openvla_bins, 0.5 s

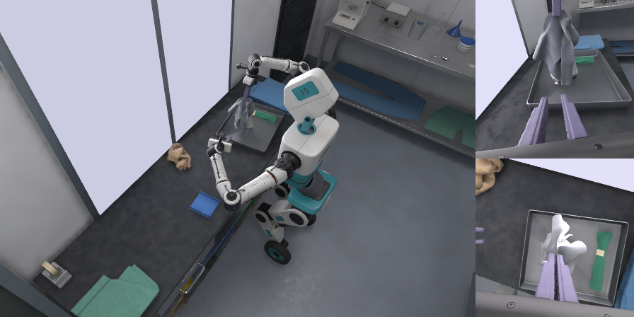R 49 -371 2029, -19 66 73, 40 -63 67, 3. L -64 -125 1974, 23 -35 91, 96 25 -14, 25. Base. Camera 1639, 6 -62 -78

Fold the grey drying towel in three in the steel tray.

128 128 128 128 128 128 0 128 128 128 128 128 128 51 128 128 128
